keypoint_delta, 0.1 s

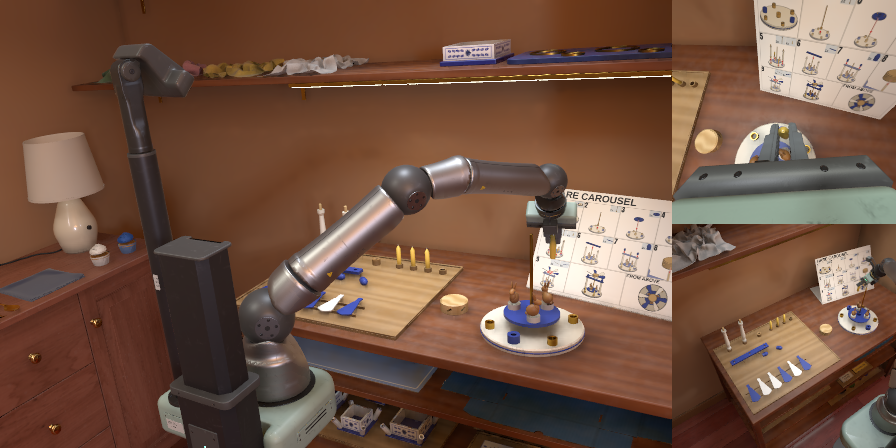R 483 585 1483, 22 82 53, 92 1 -39, 13. Camera 1594, -3 32 95, 100 10 0

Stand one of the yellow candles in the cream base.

R522514464514500495490500505
